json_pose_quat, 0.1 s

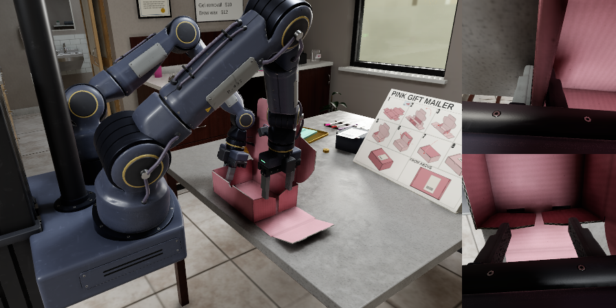R 466 -106 85, 1 11 -99, 100 1 1, 73. L 436 127 21, -33 1 -94, -2 -100 0, 14. Base. Camera -94 -783 545, 48 79 -37, 84 -53 -4
{"right": {"position": [0.466, -0.106, 0.085], "rotation": [0.035, -0.703, -0.709, -0.042], "gripper": 0.073}, "left": {"position": [0.436, 0.127, 0.021], "rotation": [0.003, -0.985, 0.008, 0.169], "gripper": 0.014}, "base": [0.000, 0.000, 0.000]}

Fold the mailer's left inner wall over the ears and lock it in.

{"right": {"position": [0.466, -0.107, 0.075], "rotation": [0.038, -0.704, -0.709, -0.037], "gripper": 0.074}, "left": {"position": [0.434, 0.129, 0.014], "rotation": [0.002, -0.983, 0.007, 0.184], "gripper": 0.008}}
